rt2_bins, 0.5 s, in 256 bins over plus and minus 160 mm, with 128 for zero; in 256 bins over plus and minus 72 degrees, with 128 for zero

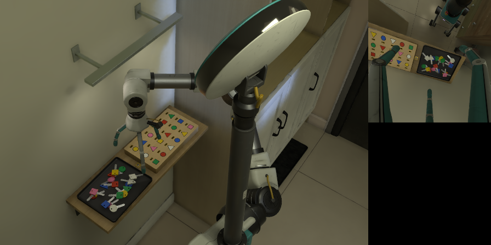R 507 -51 229, 0 0 -100, 0 100 0, 175, tips 0 -96 200, 83 48 200, -83 48 200. Base. Camera -323 543 1514, 48 -47 -74, -68 -73 3

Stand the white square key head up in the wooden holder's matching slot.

0 129 127 128 128 128 128 0 128 128 128 128 128 128 128 128 128 89 114 120
